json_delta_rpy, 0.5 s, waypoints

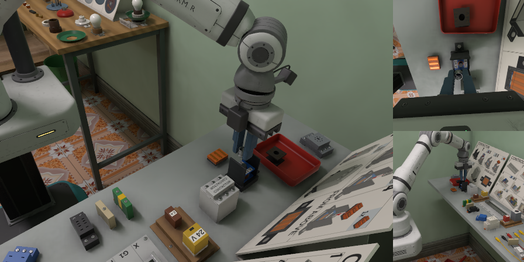R 596 396 89, 0 0 -100, 100 5 0, 16. Camera 880 29 502, -59 50 -63, 62 79 4

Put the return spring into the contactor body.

{"arm": {"position": {"x": 5.8, "y": 5.9, "z": -6.5}, "rotation": {"roll": 0.3, "pitch": -0.2, "yaw": 0.0}, "grip": 0.09}}
